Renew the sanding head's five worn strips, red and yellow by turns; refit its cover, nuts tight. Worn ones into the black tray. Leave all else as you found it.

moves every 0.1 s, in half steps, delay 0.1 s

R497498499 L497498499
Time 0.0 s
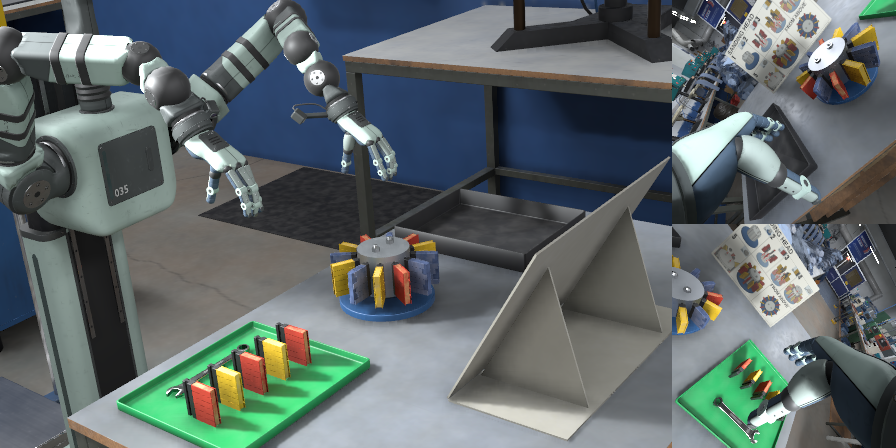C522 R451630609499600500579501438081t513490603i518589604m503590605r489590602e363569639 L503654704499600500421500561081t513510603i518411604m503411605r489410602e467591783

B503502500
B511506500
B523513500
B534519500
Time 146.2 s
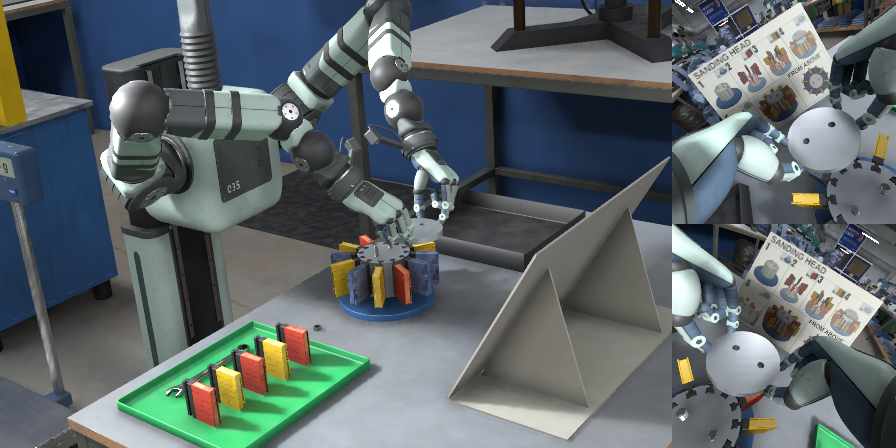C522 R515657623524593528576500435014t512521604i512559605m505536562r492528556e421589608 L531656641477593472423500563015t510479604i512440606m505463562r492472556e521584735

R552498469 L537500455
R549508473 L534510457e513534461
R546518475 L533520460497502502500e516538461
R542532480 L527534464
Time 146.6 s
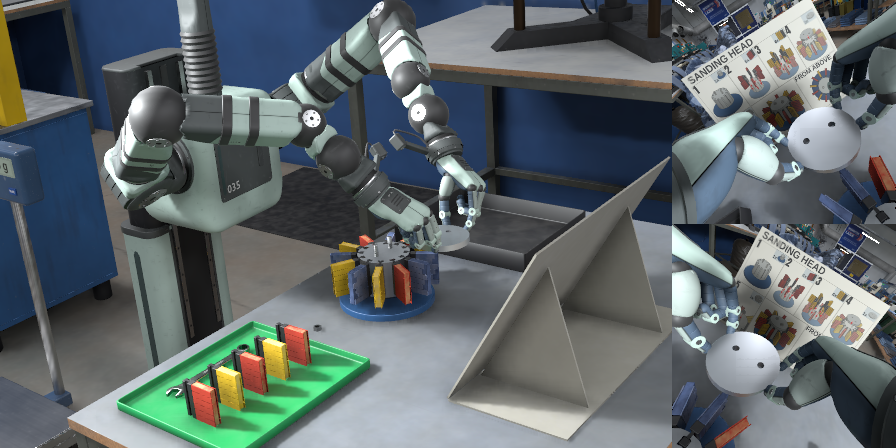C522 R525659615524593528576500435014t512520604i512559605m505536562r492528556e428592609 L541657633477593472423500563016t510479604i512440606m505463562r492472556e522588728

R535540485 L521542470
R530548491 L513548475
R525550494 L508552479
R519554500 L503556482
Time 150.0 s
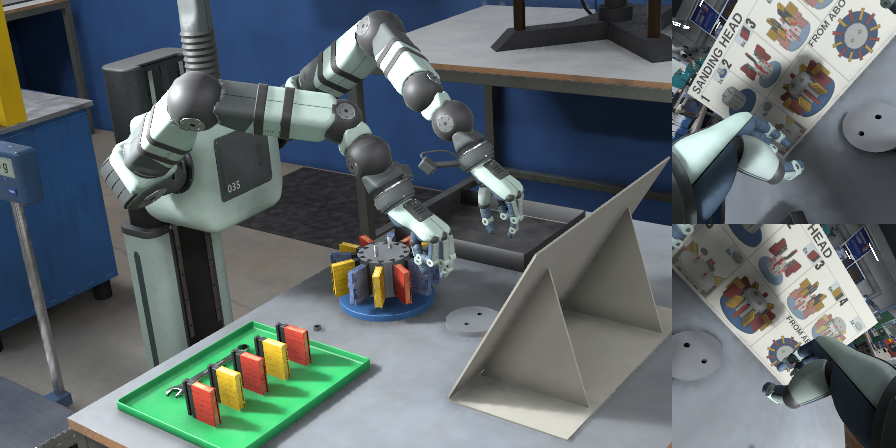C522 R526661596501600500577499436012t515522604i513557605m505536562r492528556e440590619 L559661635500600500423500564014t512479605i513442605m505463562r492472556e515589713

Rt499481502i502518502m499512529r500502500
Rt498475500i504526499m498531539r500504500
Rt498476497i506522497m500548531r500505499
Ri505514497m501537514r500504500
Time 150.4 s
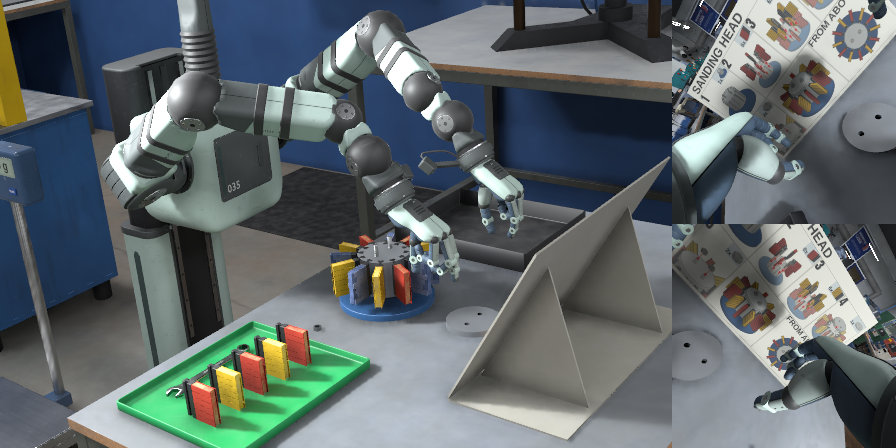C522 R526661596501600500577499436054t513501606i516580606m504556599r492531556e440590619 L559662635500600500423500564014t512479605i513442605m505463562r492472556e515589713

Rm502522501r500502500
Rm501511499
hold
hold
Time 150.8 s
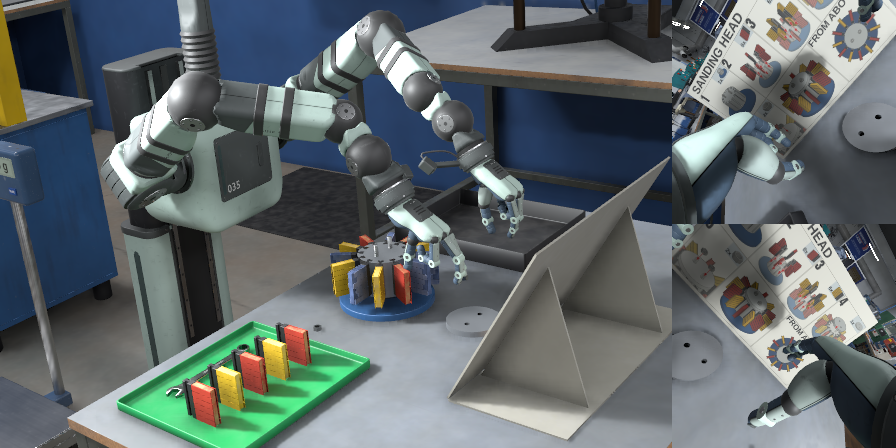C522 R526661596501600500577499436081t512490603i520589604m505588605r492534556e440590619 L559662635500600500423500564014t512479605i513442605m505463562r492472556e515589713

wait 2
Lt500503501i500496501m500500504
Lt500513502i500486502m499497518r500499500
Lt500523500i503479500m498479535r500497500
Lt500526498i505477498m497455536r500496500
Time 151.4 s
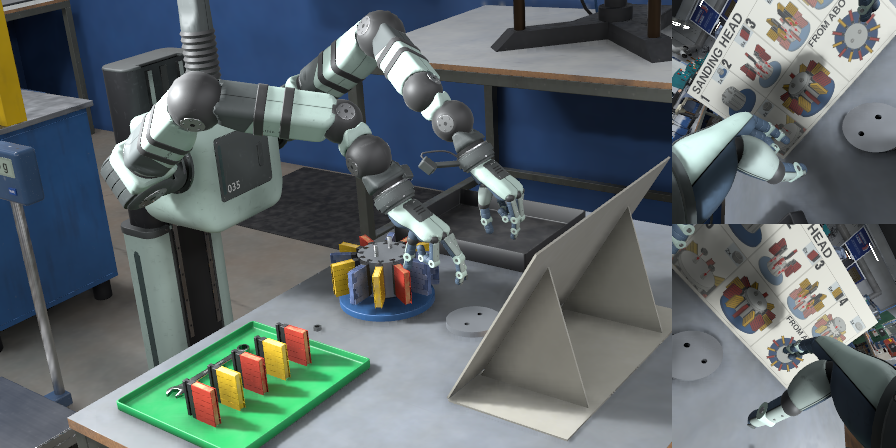C522 R526661596501600500577499436081t512490603i520589604m505590605r492534556e440590619 L559661635500600500423500564027t512487606i513432607m505462575r492472556e515589713

Lt500520497i505484498m501456523r500496500
Li504491499m502469507r500497499
Li503496499m502485500
hold
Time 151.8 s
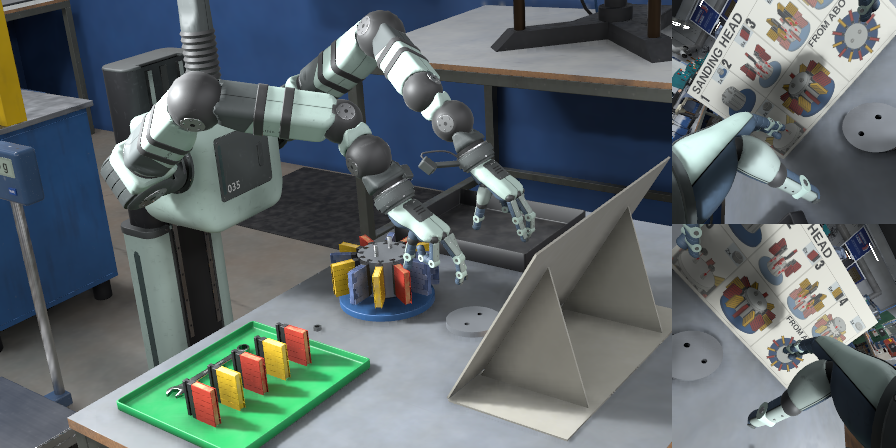C522 R526661596501600500577499436081t512490603i520589604m505590605r492534556e440590619 L559661635500600500423500564081t512510603i519413605m505415606r492467556e515589713

hold
hold
R478498502498482501500t500503501i500497501m500498500 Lt500499500i500501500m500501500
R452498500499462503500t500509501i500492501m500495500e441500459 L496498500t500496501i500504501m500504500
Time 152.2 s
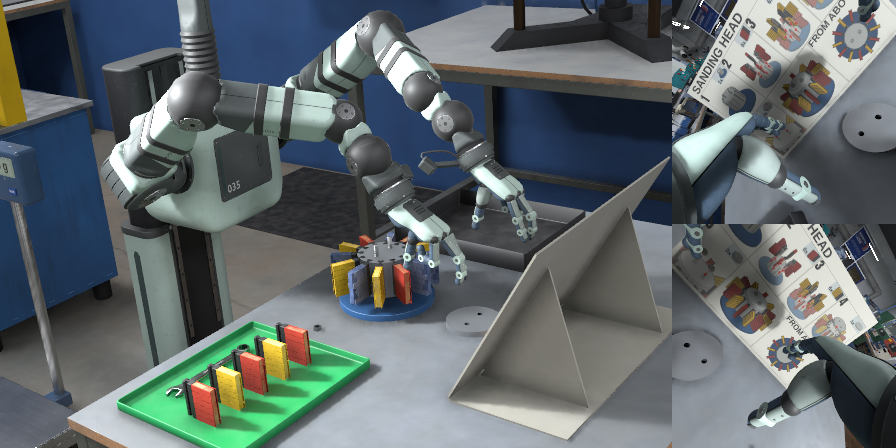C522 R525661597501600500578499437081t512490603i520589604m505590605r492534556e440590619 L559662635500600500423500564081t512511603i520411604m505410605r492467555e515589713

R420496497500438504500t500512501i500489501m500492500e403502441 L473494498t500493501i500507500m500508500
R396496497502420506500t500513500i500489500m500490500 L446492497501500502500t500491501i500507500m500510500
R383496499502410506500t500512500i500490500m500489500 L415488493502498503500t500489500i500508499m500511500
R382498502500406507500t500511500i500490500m500489500 L392486491504498502500t500489500i500508499m500511500
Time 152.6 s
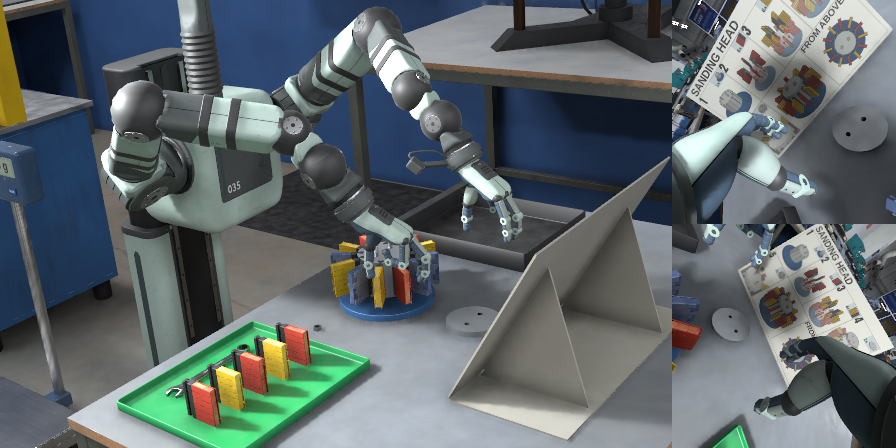C522 R507660596497600500598503481062t512504604i520576605m505580605r492534556e420589608 L552661635499600501423499564069t512502604i520421606m505420605r492467555e513588713

R384500501499406506500t500511500i500490500m500489500 L381486493505500504500t500489500i500509500m500511500
R386504500497406507500t500511500i500489500m500489500 L381488493503500505500t500489500i500510500m500511500
R387514501495408508500t500511500i500489500m500489500 L381488493503500505500t500489500i500511500m500511500
R397526502495416508500t500503500i500495500m500489500 L381488493505500504500t500496500i500505500m500504500
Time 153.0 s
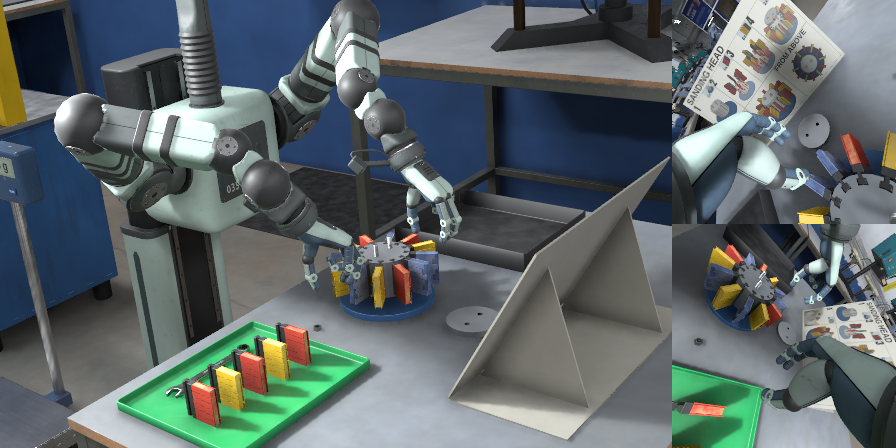C522 R483661596495600495587507548035t512517604i520563605m505566605r492534556e401591604 L526658632496600503423495564042t512488604i520433605m505434605r492467555e504581711

R427540501499442506500t500502500i500495500m500496500e495506496 L379492492505500504500t500496500m500502500
R463548502499470503500t500502500m500496500 L384500493503500505500t500501500i500501500m500501500
R487540501499488503500m500499500 L411518495503500505500t500497500i500505500m500504500
R497522502t500499500 L444532498t500496500
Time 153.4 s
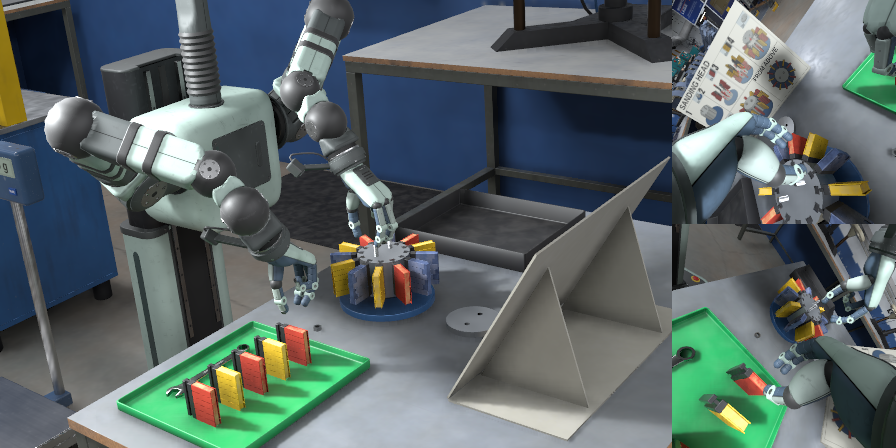C522 R469670596495600492564509576024t512521604i520556605m505558605r492534556e397592603 L501657630493600506423491564034t512485604i520437605m505438605r492467555e492578706

Rt501500500 L472532501t500497500i500501500m500501500
Rt501506499i500497499m500497499r500500499 L491520501t501492499i500503499m500504499r500500499
R499498503t500501500i501500500m500499500r499500500 L498508501t500498500i500501500m500501500r499500500
Rt500502500i500499500 L499502503t500497500i500503500m500502500
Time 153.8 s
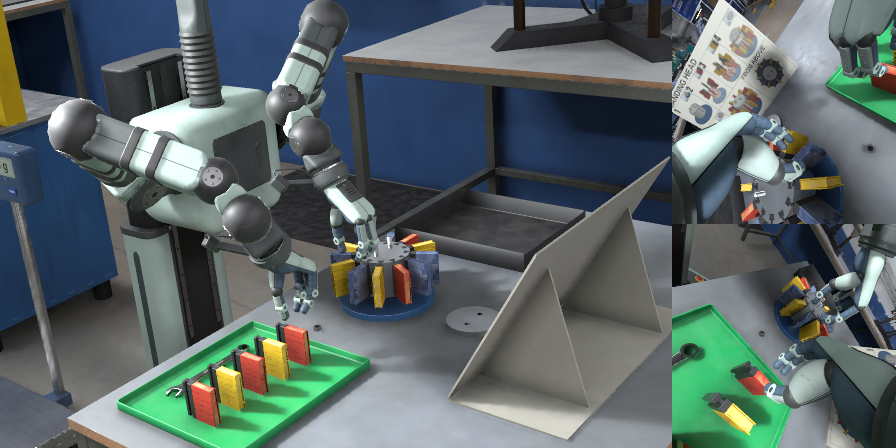C522 R469672596494600492564510577019t513524604i520554605m505556605r492534555e398592603 L495663629492599507423490563024t513479604i520442605m505442605r492466555e490580702

Rt500499501i500502501m500500501 Lt500502500i500499500m500499500r500500501
Ri500501500 Li500499500
Rr501500500
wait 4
R500498504 L502498503
hold
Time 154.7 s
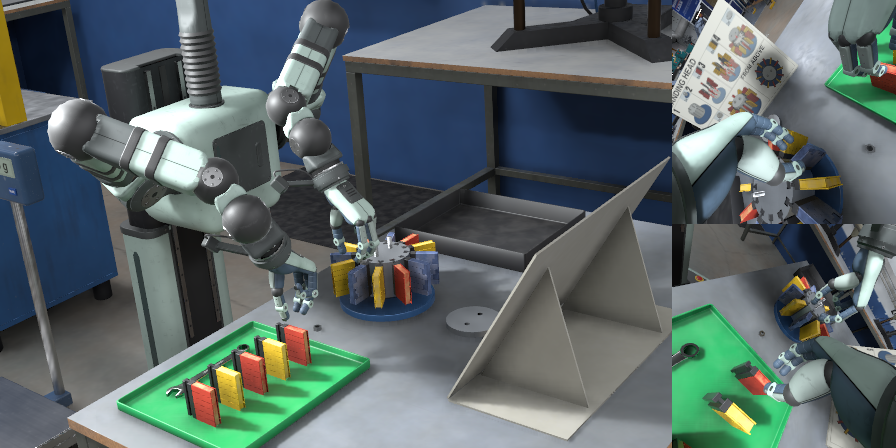C522 R469672596494600492564510577020t513523605i520556605m505556605r492534556e398592603 L495663629492599507423490563026t513480604i520442605m505441605r492467556e490580702

hold
hold
R497510502 L499510503t500499500i500501500m500501500
R493522500 L500522500t500496500i500505500m500504500
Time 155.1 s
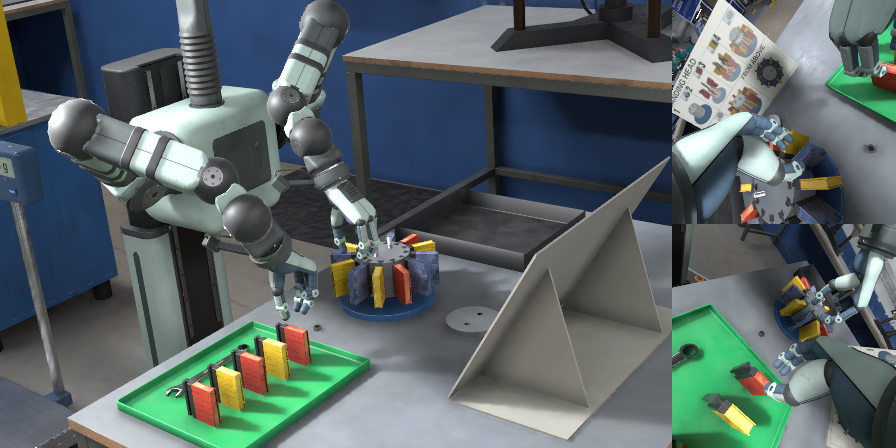C522 R470672596494599492564510577020t513523605i520556605m505556605r492534556e398592603 L496663629492599507423490563026t513480604i520442605m505441605r492467556e490580702

R494534499 L500534500
R497538499 L500538500t500496500i500505500m500504500
R499532503 L499534503t500497500i500505500m501504500
R499520503 L499522503t500497500i500505500m501504500
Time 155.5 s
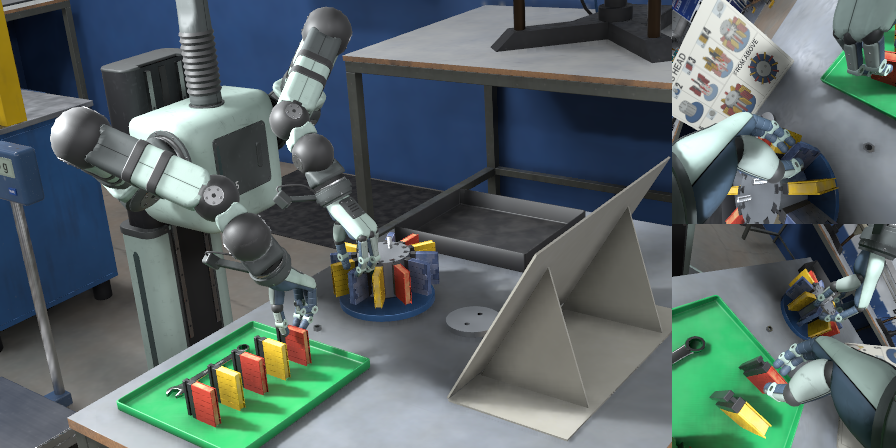C522 R469680595494600492564510577020t513523605i520556605m505556605r492534556e399595601 L496671629492599507423489563017t513476604i520447605m505446605r492467556e491583699

R499508503 Lt500497500i500505500m500504500
L499502503t500497500i500505500m500504500
Lt500501500i500501500m500505500
Lm500503500
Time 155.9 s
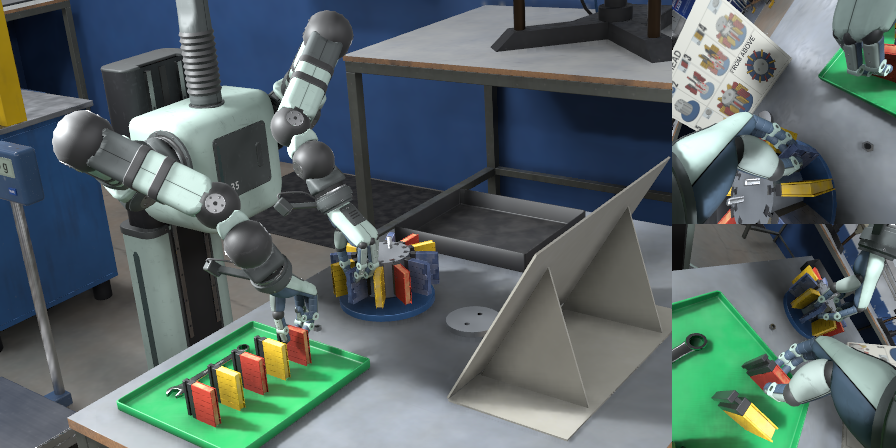C522 R469682595494600492564510577020t513523605i520556605m505556605r492534556e400596601 L496673629492599507423490563010t513474604i520452606m505451605r492467556e491585698

Rt500507500i498497500m499497500 Lt500494499i499503499m500501499r500500499
Rt500510499i498494499m499494498 Lt501487497i499506498m499503498r500500498
Rt501510498i499494498 Lt501484495i499508497m499505497r500500497
Rt502511497i499494498m499494497
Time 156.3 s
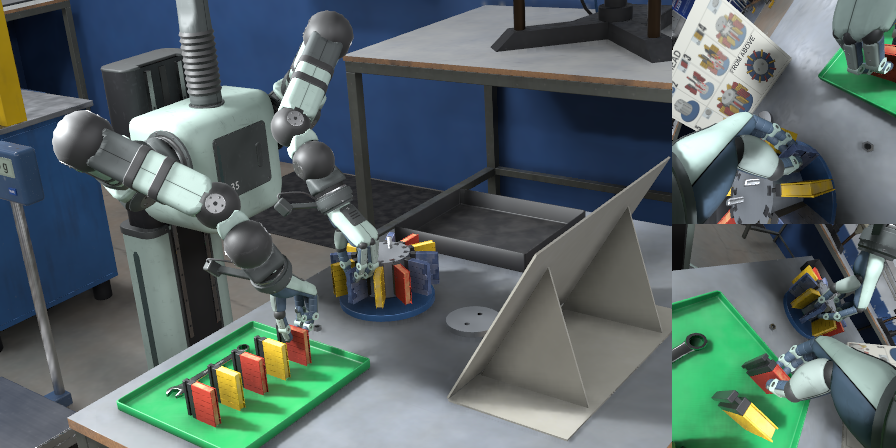C522 R469682595494600492564510577010t513529605i518552605m504552605r492534556e400596601 L496673629492599507423490563008t513473604i520453605m505451605r492466554e491585698

Rt502512496i499494498m499494497 L499498503i498508497m500506497r500500498
Rt501512496 Lr500500498
Rt500512496i500494498m500494497 Li498508497r500500498
Rt499512496
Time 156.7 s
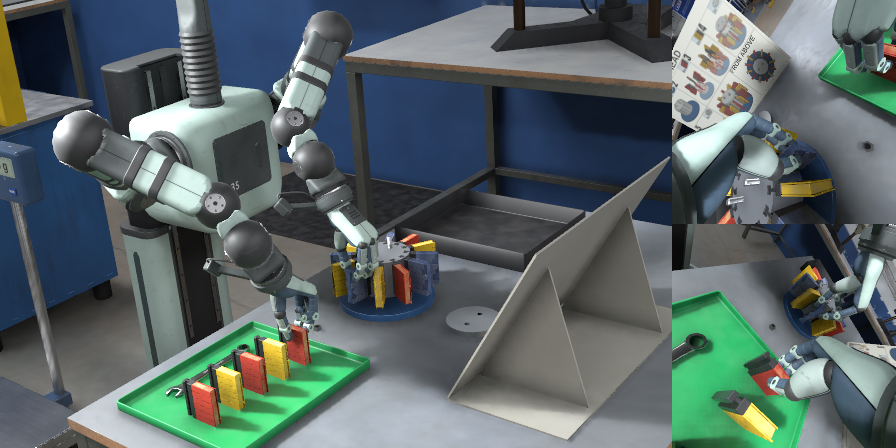C522 R469682595494600492564510577007t514531604i518552604m503551603r492534556e400596601 L496673629492599507423490563008t513472604i520453605m505452605r492466551e491585698

Lr500500498
Rt500513496
hold
Lt502486495r500499498
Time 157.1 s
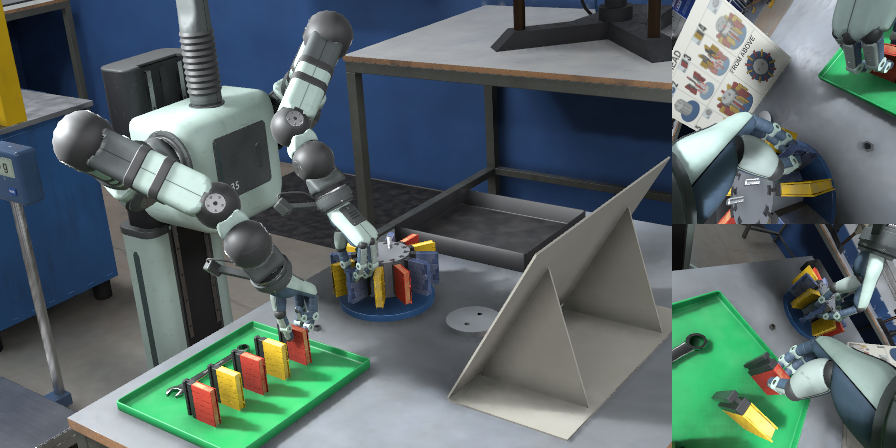C522 R469682595494600492564510577007t513531604i518552604m503550603r492534556e400596601 L496673629492599507423490563008t513472604i520453605m505452605r492466549e491585698

hold
hold
L499490503
L499482503r500499499
L499468503502500499500
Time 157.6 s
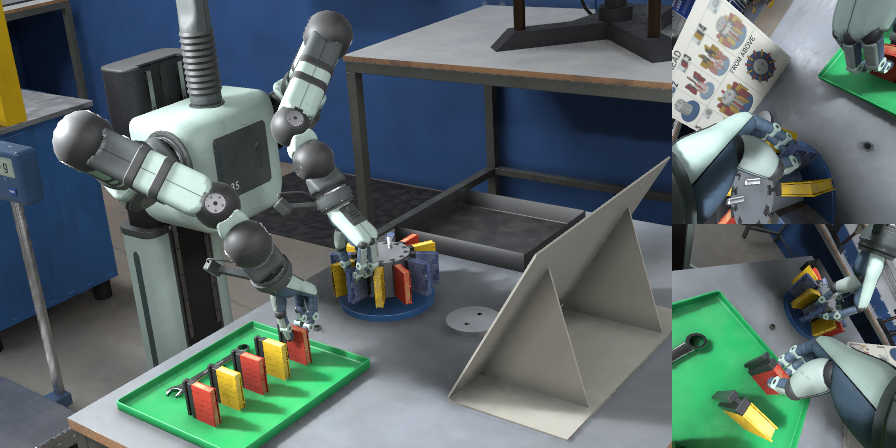C522 R469682595494600492564510577007t513531605i518552604m503550603r492534556e400596601 L496672629492599507423490563008t513472604i520453605m505452605r492465548e491584698

R499496503 L498458501503500498500
R499482503 L497452499503500498500
R499464503 L496448500503500498500e485488507
R498440504 L497446502503500498500e487486509
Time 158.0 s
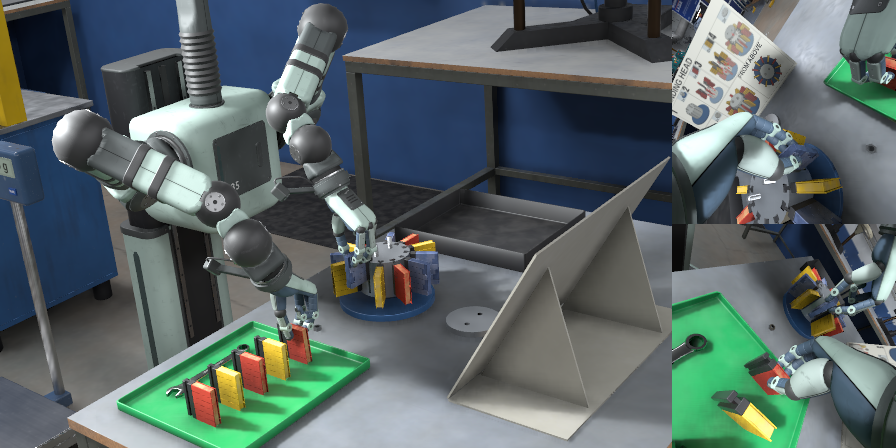C522 R469680595494600492564510577007t513531605i518552604m503550603r492534556e399596601 L496664629493599509423489563008t513472604i520453605m505452605r492465547e488581700

R499420506500502500500 L500446504
R502406511500508500500 L509454513500504500500
R509402518500516500500 L523464528500508500500
R528412539501542502500 L549474554500516500500
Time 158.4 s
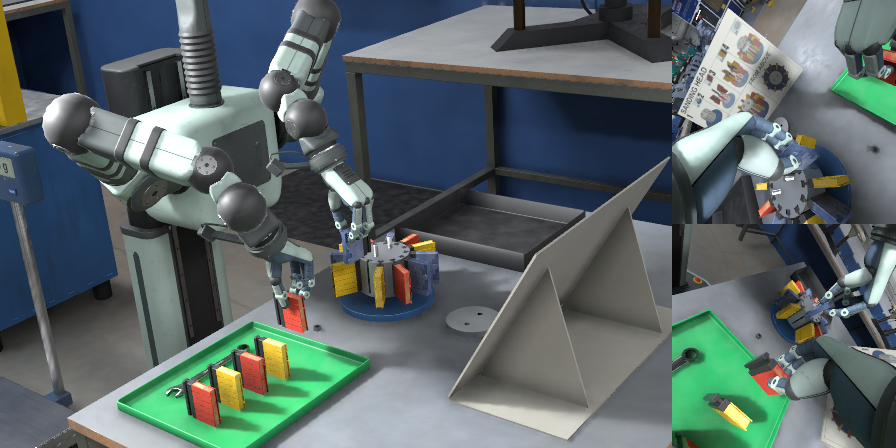C522 R469665596494600492566510575007t513531605i518552604m503550603r492534556e396589605 L496654629494599510424489564007t513472604i520453605m506451605r492465547e487577704

R544432562504572502500e478492510 L571480578500524500500
R558458579503590501500e493494507 L580486591498528501500
R564480585504600500500 L581490593498528501500
R566494588504604500500 L582494590498528501500
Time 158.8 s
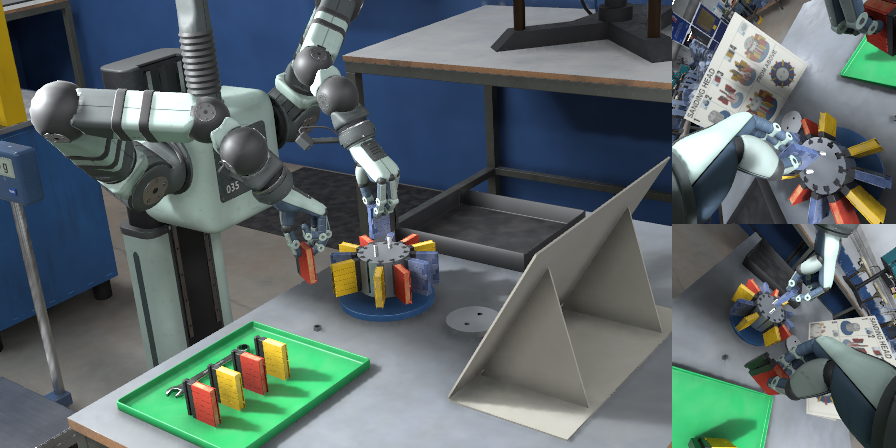C522 R477650607490599497592510537007t513531605i518552604m503550603r492534556e392586608 L509649644496599510435489575007t513472604i520453605m506451605r492465547e500572721

R563502588506606498500e584462532 L582496590501528502500
R561520584505600497500e611466540 L580498591501528502500t503486496i498509497m499506498r500499500
R555534574505588497500e623468559 L579498590498528501500
R533532548503554498500 L580498591498528501500
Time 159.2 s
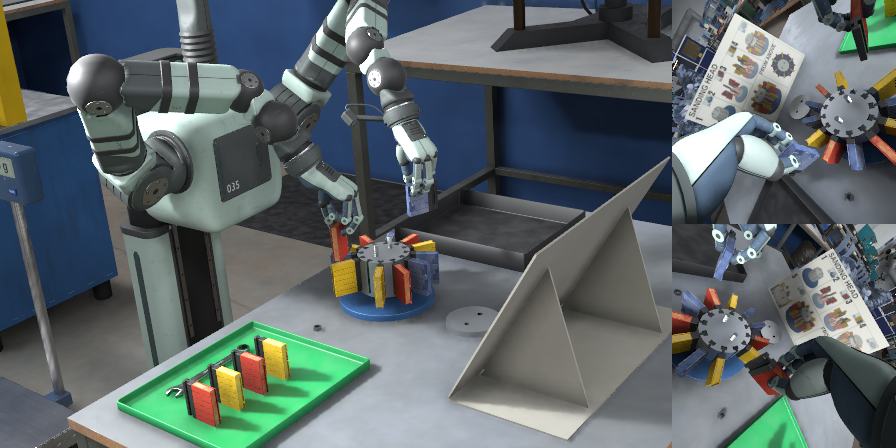C522 R491651626492599506593510464007t513531605i518552604m503550603r492534556e408578616 L527649663497599511452489587008t513472604i520453605m505451605r492464547e513574745

R511522517501522497500 L580498591501528502500
R496512500 L577502586501528502500e525544579
L574508583500528500500e520546568
L576522585500528500500
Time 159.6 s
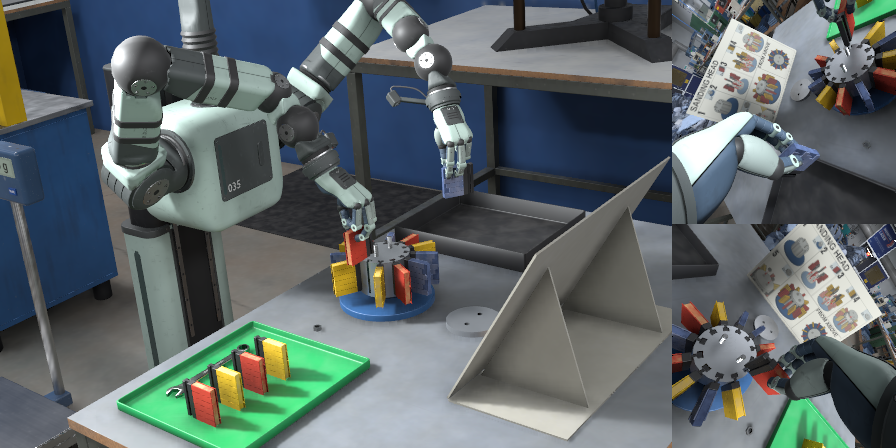C522 R496657632495600508581509442007t513531605i518552604m503550603r492534556e420575622 L545649682498599510471490595008t513472604i520453606m505452605r492464547e519583766

R500498500 L576534585500528500500
L568550577501526502500
L559570567503522501500
L542590547502516499500
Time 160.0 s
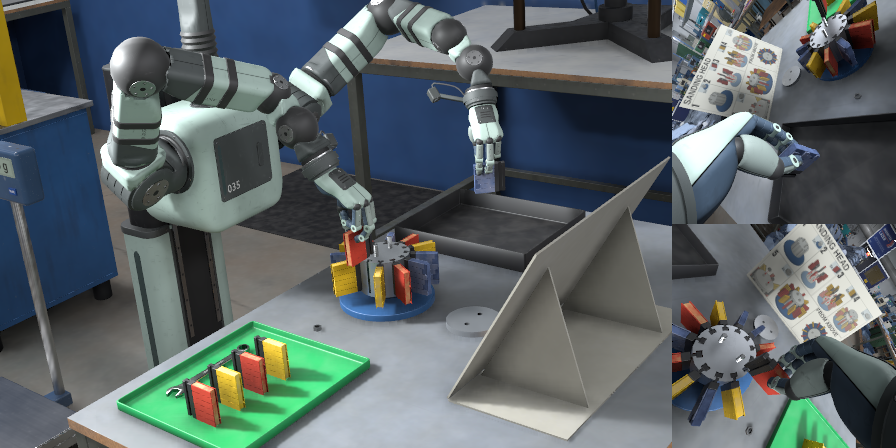C522 R496657632495600509581509442007t513531605i518552604m503550603r492534556e420575622 L561657700499599510491490599008t513472604i520453606m505452605r492464547e522592776

L526600529499510498500
L511578514
L502548506
L497524499502500499500
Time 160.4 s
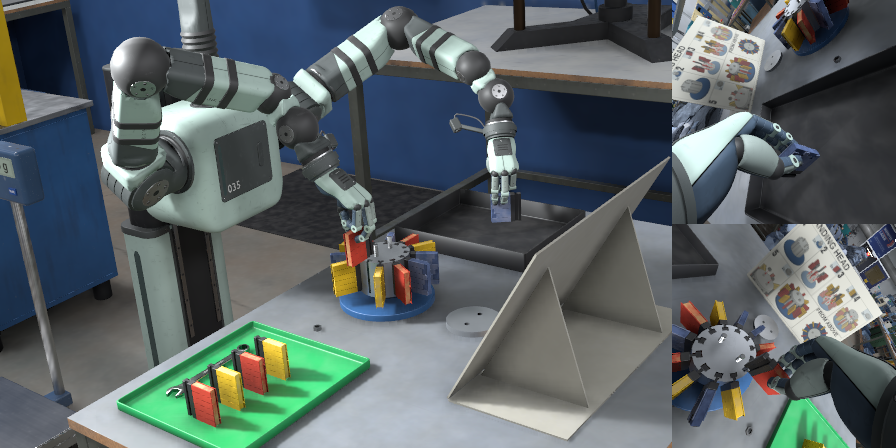C522 R496657632495600509581509442007t513531605i518552604m503550603r492534556e420576622 L568677708499599510500490599008t513472604i520453606m505452605r492464547e527600776

L494514499
hold
hold
L498498501
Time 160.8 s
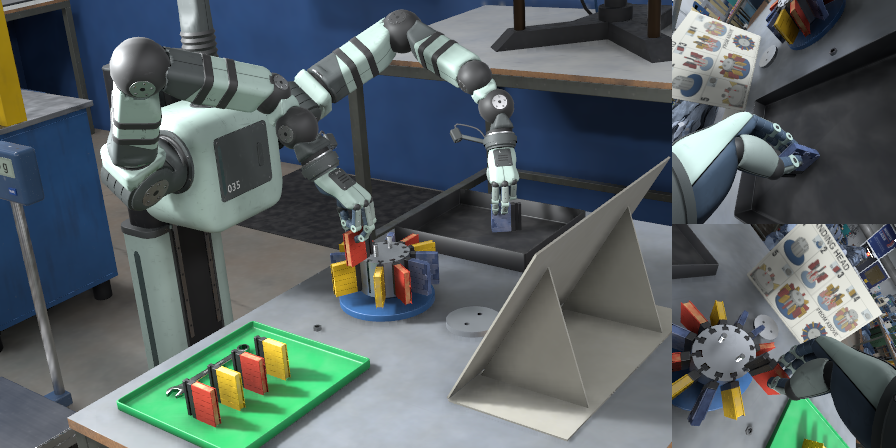C522 R496657631495600509581509442007t513531605i518552604m503550603r492534556e420575622 L568681708500599511500489599008t513472604i520453606m505452605r492464547e528601776

hold
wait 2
L496498498
R495500496 L495498496
hold
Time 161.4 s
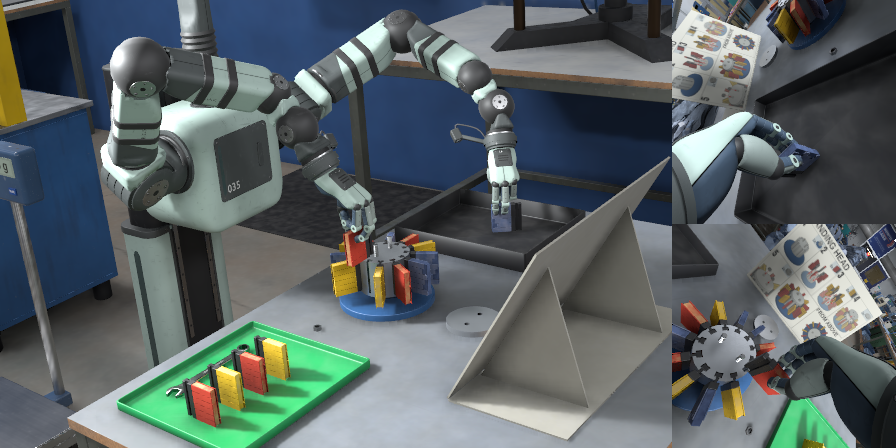C522 R496657632495600509581509442007t513531605i518552604m503550603r492534556e420575622 L568681708500599511500489599008t513472604i520453606m505452605r492464547e528601776

hold
hold
Lt501486495i497510496
R498500501501500502500 Lt501492498i498505498m500503499
R497504499502498506500 Lt500499500i500501500m500501500
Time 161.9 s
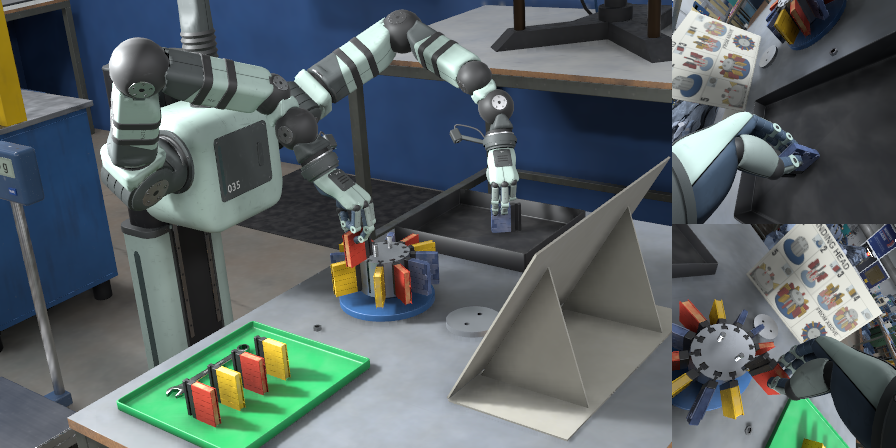C522 R496657631495600509581509442007t513531605i518552604m503550603r492534556e420576621 L568681707500599511500489599008t513472604i520453606m505452605r492464547e528601775

R498508497502498506500 Lt500501500i501500500m500499500
Li501499500
R497500499501500502500 Lt501500500m500499500
Lt501501500i500498500m500499500
